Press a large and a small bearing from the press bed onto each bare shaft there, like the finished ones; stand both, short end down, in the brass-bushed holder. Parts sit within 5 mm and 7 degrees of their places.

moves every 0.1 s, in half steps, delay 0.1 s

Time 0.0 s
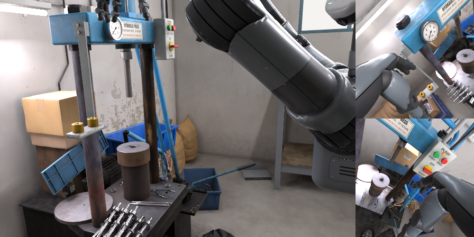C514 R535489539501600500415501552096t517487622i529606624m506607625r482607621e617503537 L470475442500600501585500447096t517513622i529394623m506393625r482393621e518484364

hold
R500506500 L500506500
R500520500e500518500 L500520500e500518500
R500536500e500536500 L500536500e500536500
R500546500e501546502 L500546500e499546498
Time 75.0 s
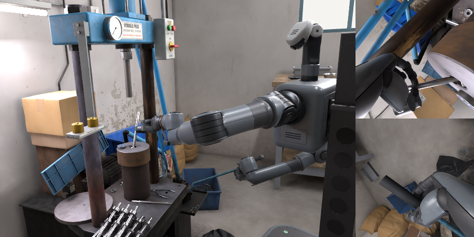C514 R581661617483500598520598503018t517530623i525564624m506564624r486564621e665624573 L448583559400508505493472404000t517466608i525447609m506455563r486457556e521554451

hold
hold
hold
hold
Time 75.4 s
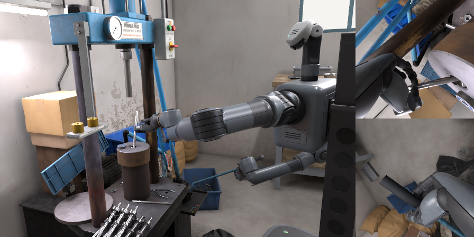C514 R581661617483500598520598503018t517530623i525564624m506564624r486564621e665624573 L448583559401513506491471405000t517466608i525447609m506455563r486457556e521552452

L500500497
L499502496
L499504496
L499506496
L500498500
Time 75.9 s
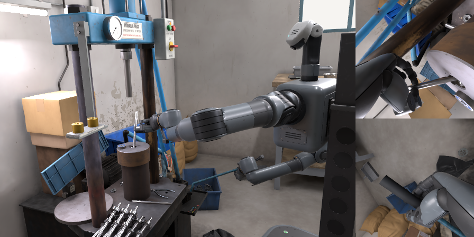C514 R581661617483500598520598503018t517530623i525564624m506564624r486564621e665624573 L447583558401513506491472405000t518466608i525447609m506455563r486457556e521552451

L500498500
hold
hold
hold
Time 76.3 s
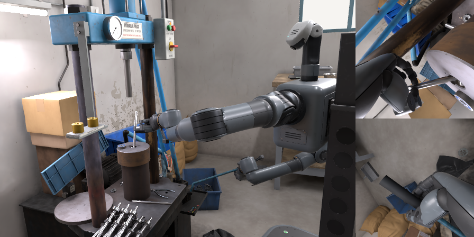C514 R581661617483500598520598503018t517530623i525564624m506564624r486564621e665624573 L447583558401513506491471405000t518466608i525447609m506455563r486457556e521552451

hold
L501498502
L502494503
L501492502
hold
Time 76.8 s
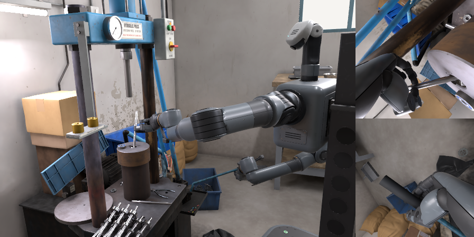C514 R581661617483500598520598503018t517530623i525564624m506564624r486564621e665624573 L448583559401513506491471405000t518466608i525447609m506455563r486457556e521552451

L499498498
L500500497
hold
hold
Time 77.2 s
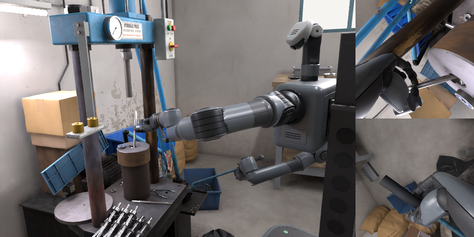C514 R581661617483500598520598503018t517530623i525564624m506564624r486564621e665624573 L447583558401513506491472405000t518466608i525447609m506455563r486457556e521552451

L500498500
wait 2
L498496497
L496496495
L496500495
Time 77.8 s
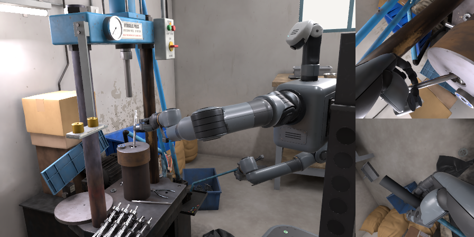C514 R581661617483500598520598503018t517530623i525564624m506564624r486564621e665624573 L447582558401513506491472405000t518466608i525447609m506455563r486457556e521552451

L498504494
L499506493
L499506493
L499506493
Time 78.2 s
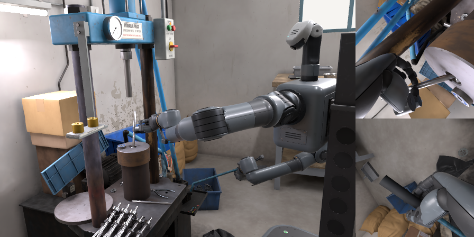C514 R581661617483500598520598503018t517530623i525564624m506564624r486564621e665624573 L447583557401513506491472405000t518466608i525447609m506455563r486457556e522551450

L499506496
hold
L500500500
hold
hold
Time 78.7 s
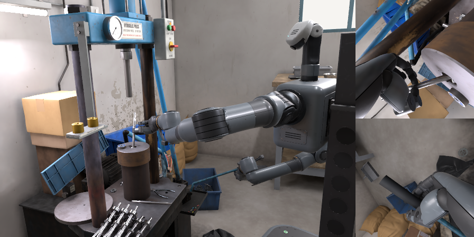C514 R581661617483500598520598503018t517530623i525564624m506564624r486564621e665624573 L446585556401513506491472405000t518466608i525447609m506455563r486457556e522552450

L500498497503498500500t501494498
L502498496507496502500
L502498493511492504500
L501496492512490506500
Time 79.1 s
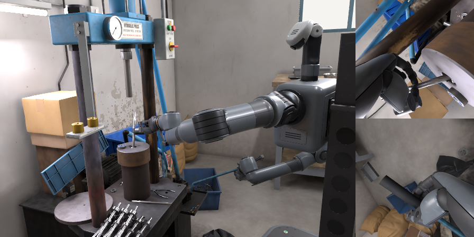C514 R581661617483500598520598503018t517530623i525564624m506564624r486564621e665624573 L446584555401512504493475404000t518466608i525447609m506455563r486457556e522553449

L501494492515490506500
L501496492515490506500
L502496490515490506500
L501496492515490506500
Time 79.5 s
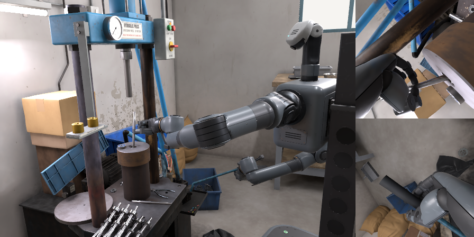C514 R581661617483500598520598503018t517530623i525564624m506564624r486564621e665624573 L447583553400508497501485401000t518466608i525447609m506455563r486457556e523557449

L501496492515490506500
L501496492517488505500
L500496490517486502500
L498496491516486500500
